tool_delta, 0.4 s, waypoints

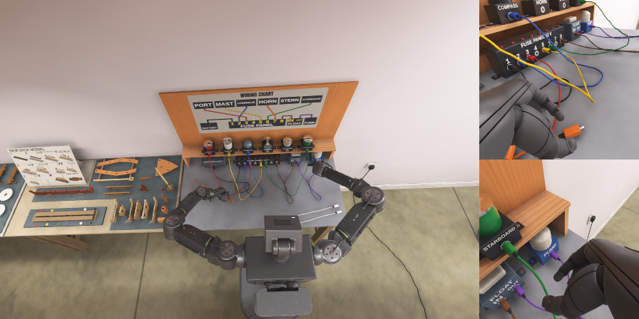R 346 1357 732, -48 77 42, 87 34 36, 12, tips 12 22 105, 13 57 105, 6 37 62, -8 33 55, -18 33 50. L -175 1478 574, 48 82 -31, -54 0 -84, 15, tips 12 -20 104, 13 -58 106, 5 -37 62, -8 -34 55, -18 -33 50. Base. Camera 1538, -6 87 50, 100 6 0

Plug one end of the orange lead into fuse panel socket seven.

R500501500500500500501t500499499i500500500m500500500r500500500l500500500 L487482538500500500499t500500500i500500500m500500500r500500500l500500499 B500500500
